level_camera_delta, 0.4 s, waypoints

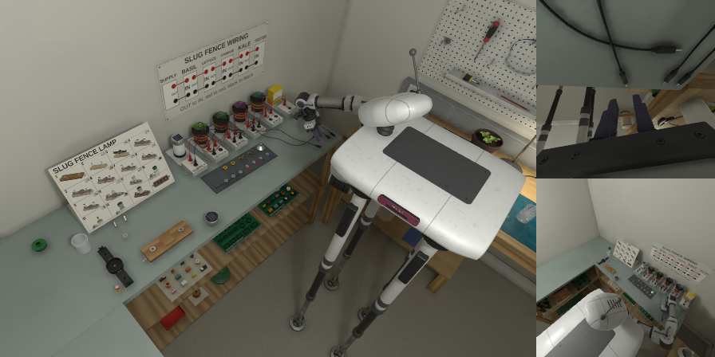R 375 1245 1369, 50 84 -20, 36 1 93, 24. Base. Camera 2166, 7 76 65, 100 -9 0

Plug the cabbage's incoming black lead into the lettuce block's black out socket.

R500559501500497500500 B500500500
